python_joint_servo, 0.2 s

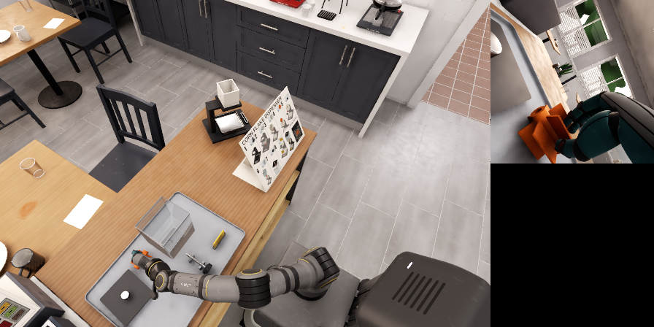R joints -58 56 -32 80 -75 23 101, 625 270 939, 44 -26 -86, 90 18 41, 18, tips 13 24 105, 20 54 106, 6 54 105. Torso joints 576. Base. Camera 151 324 1991, 30 -49 -82, -85 -53 2
arm.servo_j([-1.017, 0.976, -0.567, 1.388, -1.317, 0.395, 1.760])
arm.gripper.move(0.018)
arm.move_thumb(0.013, 0.024, 0.105)
arm.move_index(0.020, 0.054, 0.106)
arm.move_middle(0.006, 0.054, 0.105)
torso.move(0.576)
base.move(0.000, 0.000, 0.000)

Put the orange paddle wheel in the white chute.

arm.gripper.move(0.013)
arm.move_thumb(0.013, 0.028, 0.105)
arm.move_index(0.020, 0.050, 0.106)
arm.move_middle(0.006, 0.051, 0.105)
